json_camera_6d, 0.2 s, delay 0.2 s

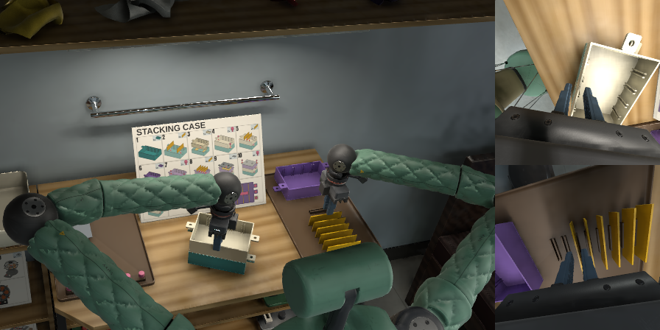R 260 140 2056, -11 76 63, 33 63 -70, 16. L -84 220 1822, -12 76 63, 16 -62 77, 24. Camera 1455, 11 -76 -64
{"right": {"position": [0.260, 0.140, 2.056], "rotation": [0.939, -0.126, 0.320, 0.325, 0.632, -0.704], "gripper": 0.016}, "left": {"position": [-0.084, 0.220, 1.822], "rotation": [-0.980, -0.194, 0.053, 0.164, -0.616, 0.771], "gripper": 0.024}}

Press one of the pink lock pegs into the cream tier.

{"right": {"position": [0.259, 0.139, 2.054], "rotation": [0.939, -0.127, 0.320, 0.325, 0.632, -0.704], "gripper": 0.016}, "left": {"position": [-0.147, 0.221, 1.754], "rotation": [-0.979, -0.195, 0.054, 0.165, -0.615, 0.771], "gripper": 0.024}}
